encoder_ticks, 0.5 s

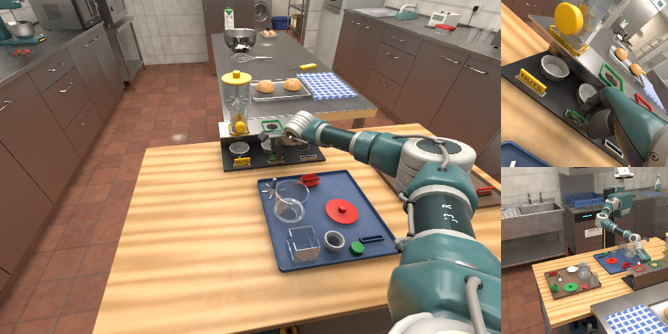R joints 78 63 -91 70 -116 40 -144, 659 -468 48, 7 -3 -100, 96 -28 8, 2, tips 15 38 124, 24 55 126, 6 54 125, -10 41 59, -21 41 54. Torso joints 670. Base. Head -30 41. Camera 127 -48 579, 65 -38 -66, -50 -86 0
2932,2768,1009,2843,732,2505,414,2,15,38,124,24,55,126,6,54,125,-10,41,59,-21,41,54,670,0,0,2048,1704,2512

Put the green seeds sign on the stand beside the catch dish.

2932,2769,1010,2844,732,2506,414,9,15,34,125,24,60,126,6,56,126,-10,41,60,-21,41,54,670,0,0,2048,1704,2512
